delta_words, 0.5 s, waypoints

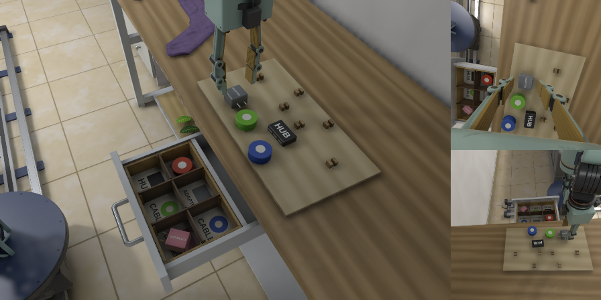R 29 554 672, 0 100 0, 87 0 49, 70. Base. Camera 755, 0 78 63, 100 0 0

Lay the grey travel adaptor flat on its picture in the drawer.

R down 33 near 1 ccw 1 close 15 B500500500
